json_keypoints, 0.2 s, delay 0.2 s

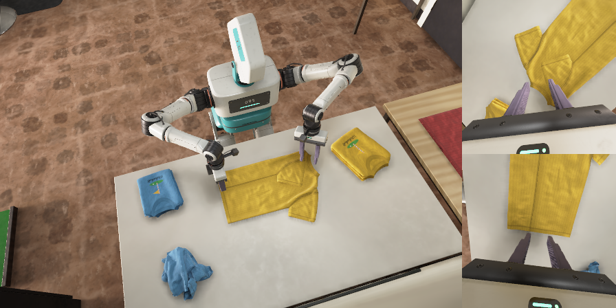R 472 -229 129, 10 0 -100, 100 1 10, 44. L 479 177 151, 28 -2 -96, -61 -78 -16, 51. Base. Camera 1015 -242 1344, -49 7 -87, 26 96 -7
{"right": {"points": [460.2, -229.8, 248.5, 439.6, -229.8, 126.0, 503.6, -229.0, 132.1]}, "left": {"points": [445.4, 179.6, 266.3, 457.6, 149.3, 145.5, 500.6, 204.5, 156.8]}, "base": [0.0, 0.0, 0.000]}

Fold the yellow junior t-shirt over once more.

{"right": {"points": [511.8, -228.1, 251.6, 486.7, -228.6, 129.3, 554.8, -227.7, 134.4]}, "left": {"points": [500.6, 165.2, 272.3, 523.0, 129.4, 154.1, 552.5, 196.7, 162.4]}}
